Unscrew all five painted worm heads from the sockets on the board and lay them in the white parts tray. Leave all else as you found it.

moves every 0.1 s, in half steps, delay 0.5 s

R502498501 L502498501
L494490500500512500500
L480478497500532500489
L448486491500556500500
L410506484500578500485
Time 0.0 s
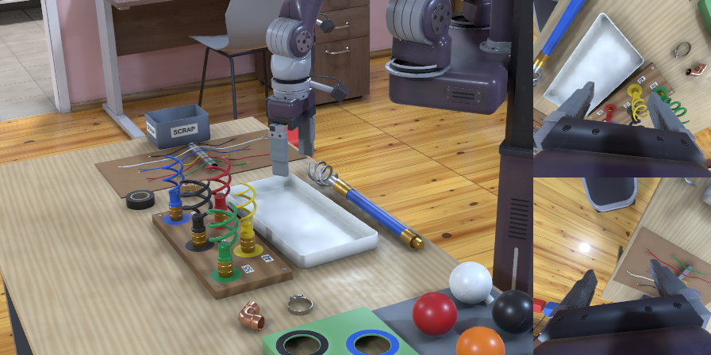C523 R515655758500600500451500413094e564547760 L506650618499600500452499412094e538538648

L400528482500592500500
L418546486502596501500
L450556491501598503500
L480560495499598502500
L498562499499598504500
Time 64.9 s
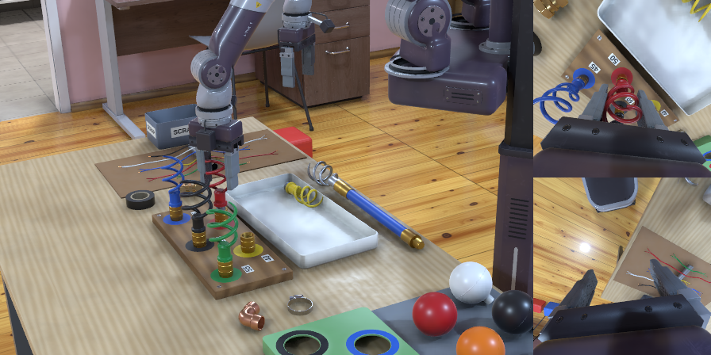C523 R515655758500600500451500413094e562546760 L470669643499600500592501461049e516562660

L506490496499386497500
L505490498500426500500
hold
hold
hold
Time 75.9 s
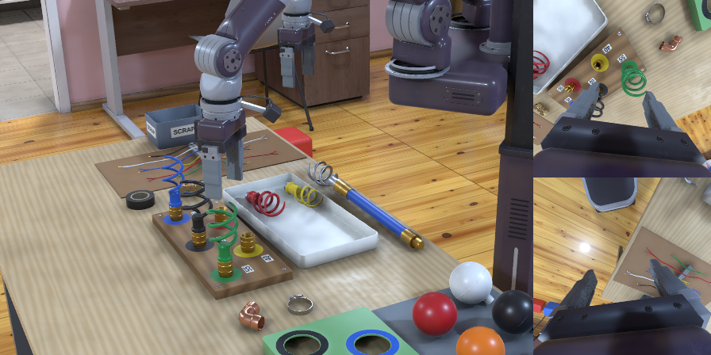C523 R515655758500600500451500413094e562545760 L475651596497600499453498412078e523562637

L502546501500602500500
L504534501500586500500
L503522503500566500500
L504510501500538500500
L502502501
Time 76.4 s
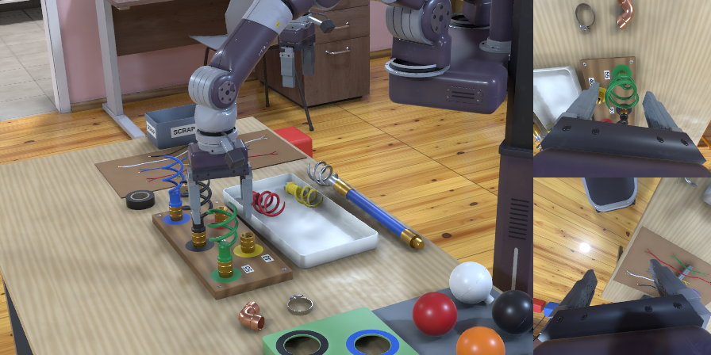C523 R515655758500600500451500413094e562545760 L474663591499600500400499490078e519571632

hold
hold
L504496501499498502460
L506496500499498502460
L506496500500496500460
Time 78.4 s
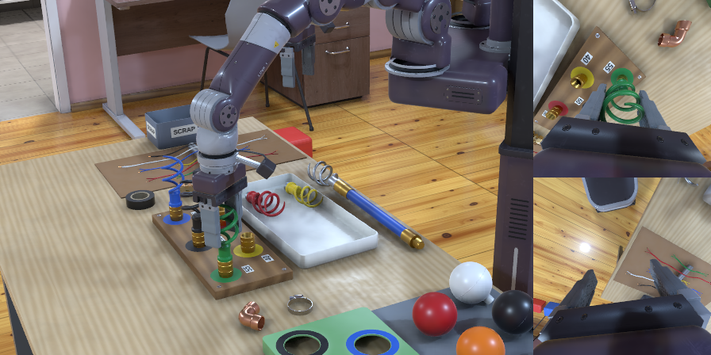C523 R515655758500600500451500413094e562545760 L474672591499600500456500410054e517577631

L504498499500376500500
L504498499500376500500
L504496499500378500500
L504496499501378498500
L504496499501378498500
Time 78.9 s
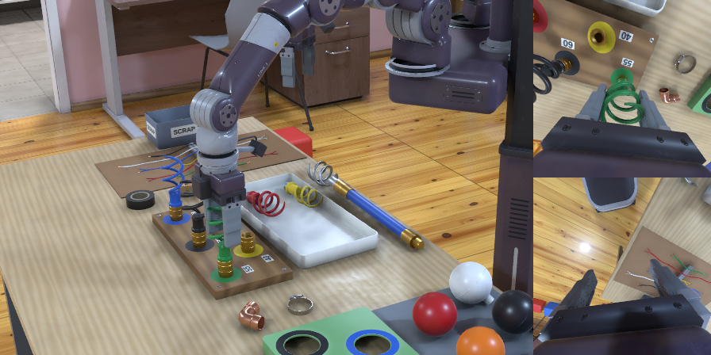C523 R515655758500600500451500413094e562545760 L474672591500600500561500420054e517577630

L504494499501380498500
L507492498501378498500
L507492498501378498500
L506492500501376498500
L506490500501386498500
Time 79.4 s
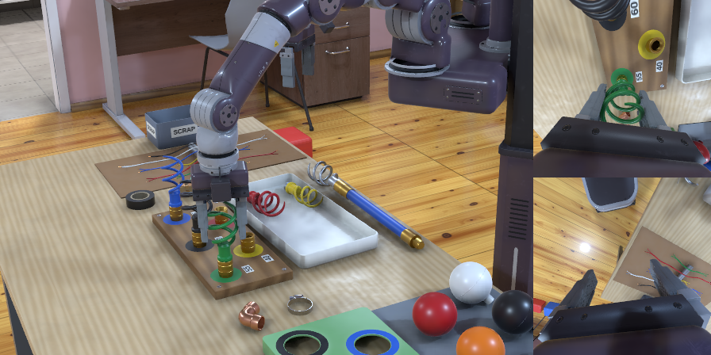C523 R515655758500600500451500413094e562545760 L474672591499600500598501521054e517576630

L506490500501426498500
hold
hold
hold
L506494500503500499513
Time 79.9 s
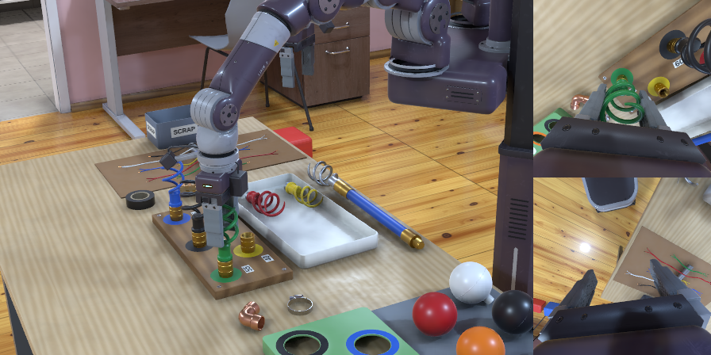C523 R515655758501600500451500413094e562545760 L474671591499600500526501597054e518576631

L506498500503508499500
L504498499502550501500
L502500501500596500500
L501498503500620500500
L501498503502624501500
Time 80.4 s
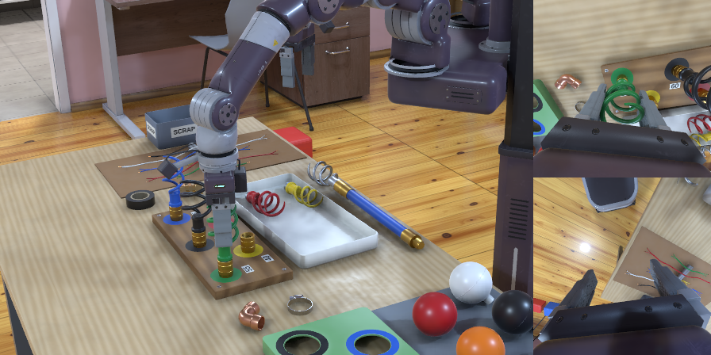C523 R515655758501600500451500413094e562545760 L474671591499600499493500600054e518576631

L502496501502622501500
L504496499500622500500
L504496501499622502500
L502498501502624501500
L502498501502622501500
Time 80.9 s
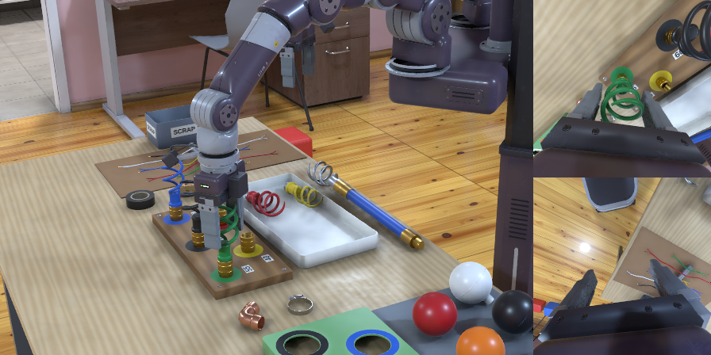C523 R515655758500600500451500413094e562545760 L474672591500600500557500582067e517576630

L502498501500622500500
L504498501500622500500
L504496501500622500500
L504496501502624501500
L502498501502622501500
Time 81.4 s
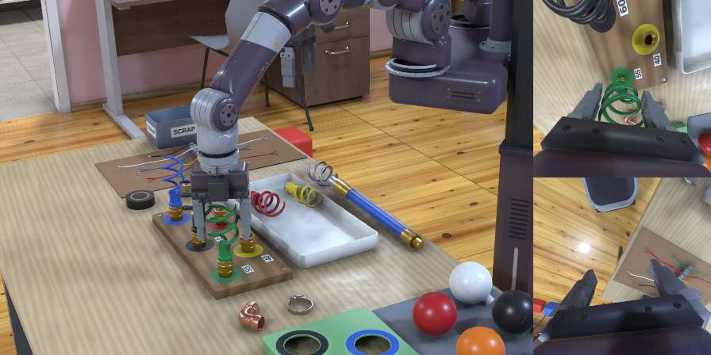C523 R515655758500600500451500413094e562545760 L474671591500600500599500483067e517576630

L502498501499622502500
L502498501499622502500
L504496501500624500500
L504496501500622500500
L502498501500622500500
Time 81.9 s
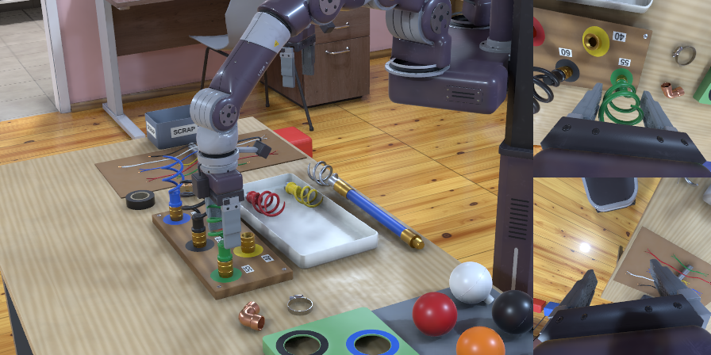C523 R515655758500600500451500413094e562545760 L474671591500600501529501404067e517576630

L502498501500624500500
L502498501501622503500
L504496501501622503500
L504496501500624500500
L502496501500614500481
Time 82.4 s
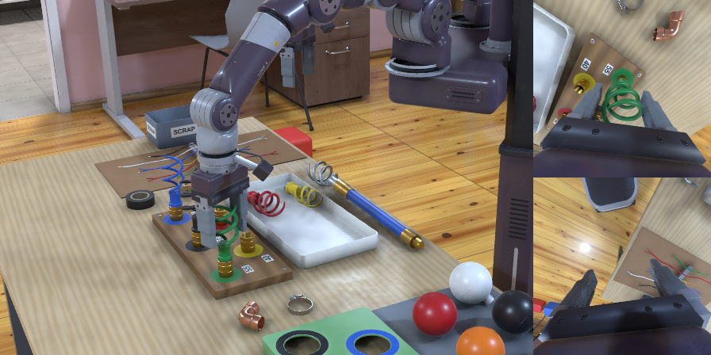C523 R515655758500600500451500413094e562545760 L474671591500600500426500432067e517576630

L502498501500570500500
L504498499500514500500
L504498499499450502500
L504498499500402500500
L504498499500380500500
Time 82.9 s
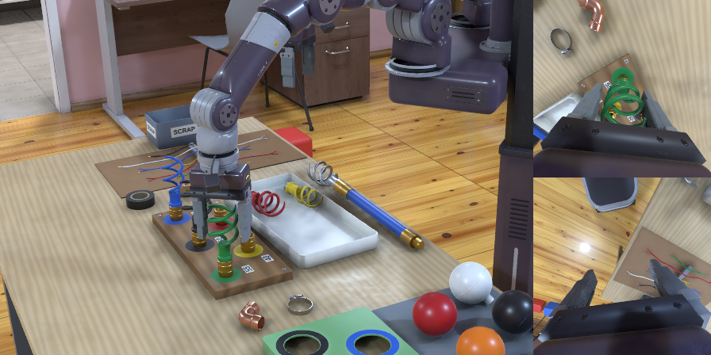C523 R515655758500600500451500413094e562545760 L474671591500600500407500536067e517576630

L504498499500376500500
L504498499498378499500
L504498499498376499500
L504498499500376500500
L504498499500374500500
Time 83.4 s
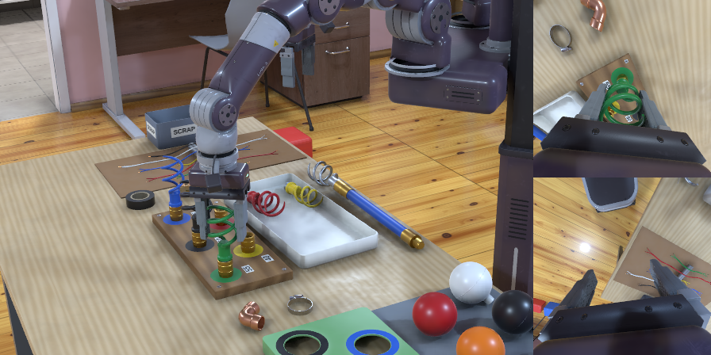C523 R515655758500600500451500413094e562545760 L474671591500600500401500511055e517576630

L504498499500374500500
L504498499500374500500
L504498499500376500500
L504498499501376498500
L504498499501376498500
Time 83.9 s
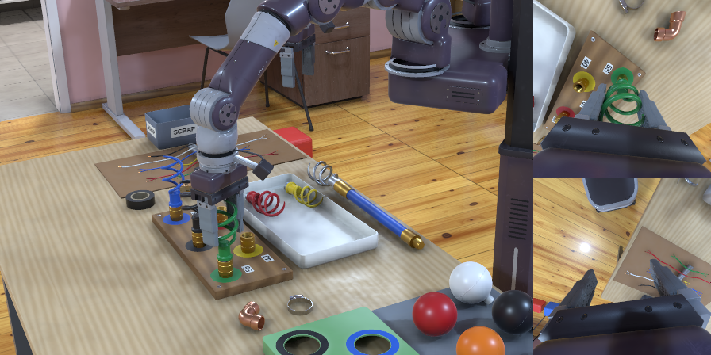C523 R515655758500600500451500413094e562545760 L474671591499600500445500416055e517576630

L504498499498374499500
L504498499498374499500
L504498499500374500500
L506498500501374498500
L506496500501376498500
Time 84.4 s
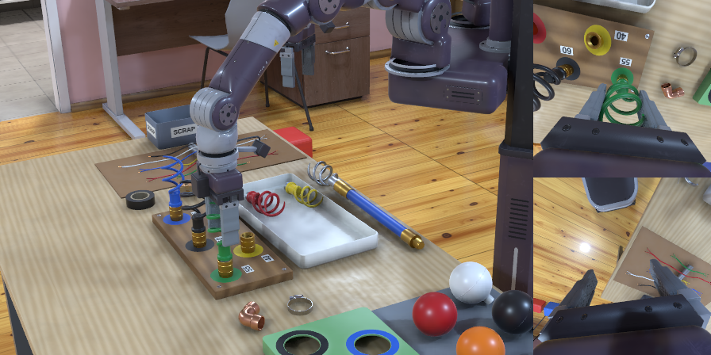C523 R515655758500600500451500413094e562545760 L474671591500600500551501414055e517576630

L506496500501376498500
L506494500501378498500
L506494500501376498500
L506492500501374498500
L504492499501376498500
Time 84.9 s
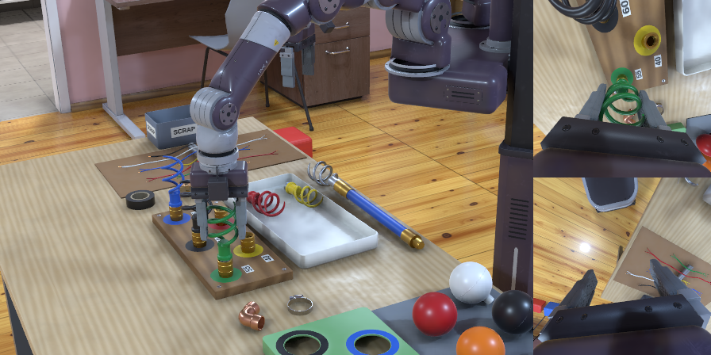C523 R515655758500600500451500413094e562545760 L474671591499600500600501509055e517576630

L504490499500384500500
L504490499500424500500
L504492499500470500500
hold
hold
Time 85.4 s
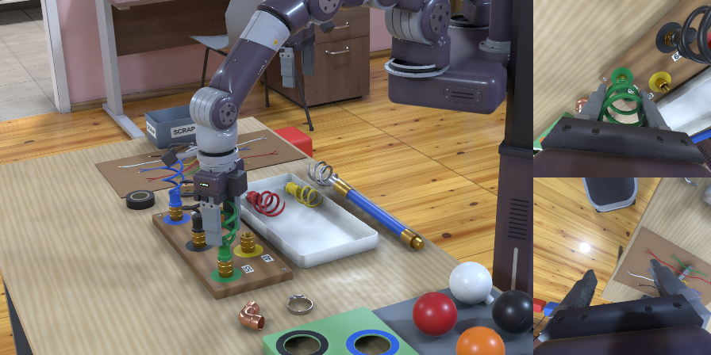C523 R515655758501600500451500413094e562545760 L474671591500600500537500593055e517575631

L504494499500498500512
L504498499500506500500
L504498499500548500500
L504500501500594500500
L501498503499618502500
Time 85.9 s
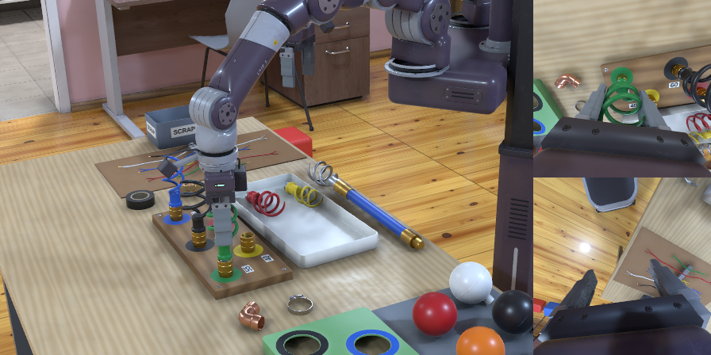C523 R515655758500600500451500413094e562545760 L474671591500600500493500600055e517576630

L501498503501624503500
L502498501502622501500
L504498499500622500500
L504498501500622500500
L502496501500622500500
